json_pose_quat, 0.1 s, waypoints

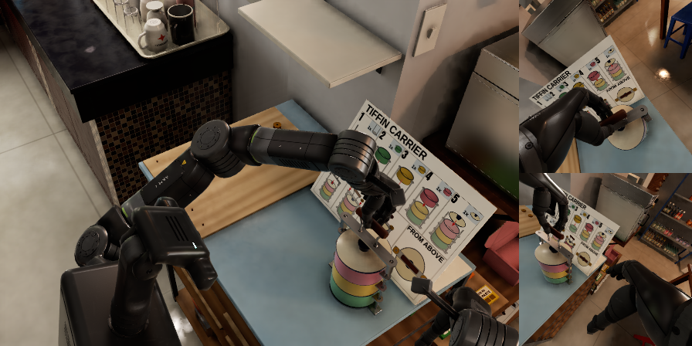R 585 -229 256, -11 27 -96, 92 39 0, 96, tips 15 -12 123, 21 106 124, 4 106 125, -13 107 122, -28 104 102. L 609 5 256, -14 -8 -99, -98 -16 15, 11, tips 15 -31 124, 24 -57 125, 7 -57 125, -10 -43 56, -22 -42 51. Base. Camera 111 -484 1088, 30 62 -73, 90 -43 1
{"right": {"position": [0.585, -0.229, 0.256], "rotation": [0.122, -0.544, -0.826, -0.082], "gripper": 0.096, "thumb": [0.015, -0.012, 0.123], "index": [0.021, 0.106, 0.124], "middle": [0.004, 0.106, 0.125], "ring": [-0.013, 0.107, 0.122], "little": [-0.028, 0.104, 0.102]}, "left": {"position": [0.609, 0.005, 0.256], "rotation": [0.075, 0.761, -0.644, -0.027], "gripper": 0.011, "thumb": [0.015, -0.031, 0.124], "index": [0.024, -0.057, 0.125], "middle": [0.007, -0.057, 0.125], "ring": [-0.010, -0.043, 0.056], "little": [-0.022, -0.042, 0.051]}, "base": [0.000, 0.000, 0.000]}

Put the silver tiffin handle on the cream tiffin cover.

{"right": {"position": [0.585, -0.228, 0.256], "rotation": [0.122, -0.550, -0.822, -0.082]}, "left": {"position": [0.609, 0.005, 0.242], "rotation": [0.075, 0.758, -0.647, -0.029], "gripper": 0.000, "thumb": [0.018, -0.065, 0.108], "index": [0.021, -0.044, 0.120], "middle": [0.005, -0.039, 0.115], "ring": [-0.010, -0.041, 0.057], "little": [-0.021, -0.041, 0.052]}}
